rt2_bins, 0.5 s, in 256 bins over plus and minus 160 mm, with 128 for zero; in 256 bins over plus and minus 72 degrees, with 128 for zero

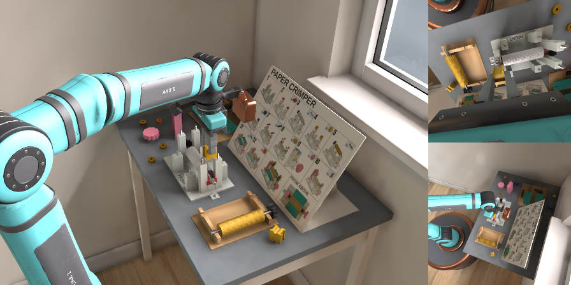R 517 108 164, 1 0 -100, 29 96 0, 23. Camera -136 -617 903, 54 59 -60, 73 -68 0

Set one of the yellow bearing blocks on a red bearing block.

0 128 128 122 127 129 128 255
